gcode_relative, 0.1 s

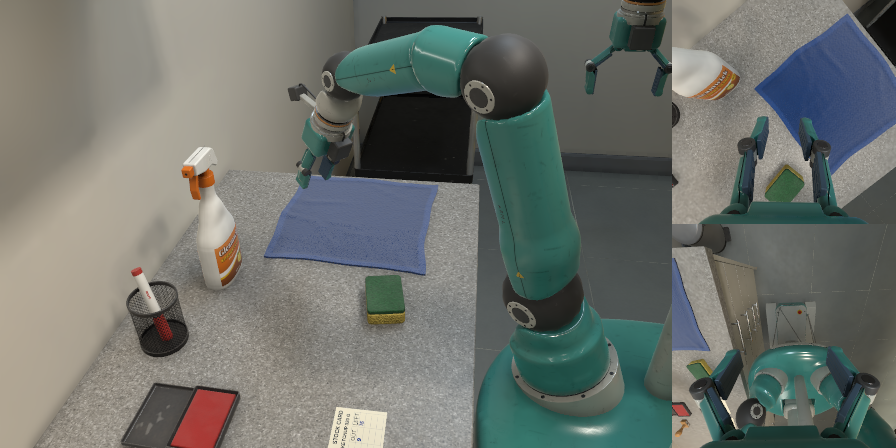R 434 60 300, 0 0 -100, 0 -100 0, 96. L 275 580 195, 26 34 -90, 75 -66 -3, 38. Camera -610 323 728, 79 20 -57, 21 -98 -5

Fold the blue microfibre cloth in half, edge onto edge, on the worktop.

T2 G91 G1 X18.1 Y-11.7 Z-7.9 A-1.2 B1.1 C-0.3 S37.7
